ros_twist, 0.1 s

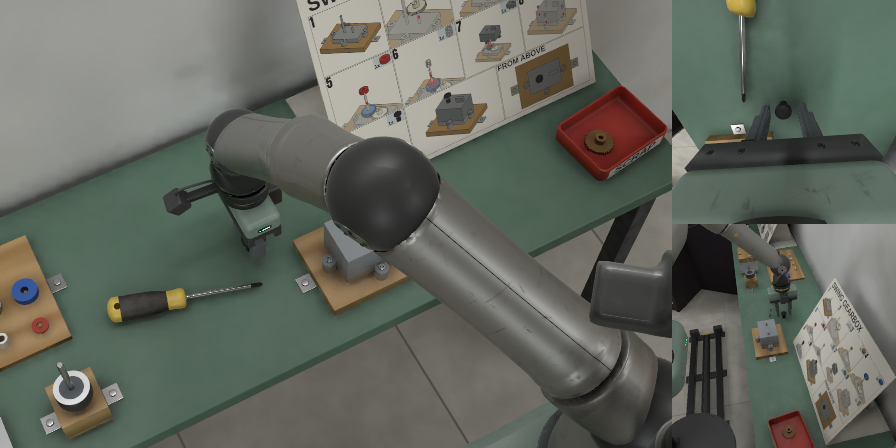R 535 220 29, 0 0 -100, 100 0 0, 39. Camera -165 480 1331, 44 -25 -86, -47 -88 1

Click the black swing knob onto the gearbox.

twist: {linear: {x: 0.005, y: 0.002, z: -0.006}, angular: {x: 0.00, y: 0.00, z: 0.00}}
gripper: {position: 0.039}
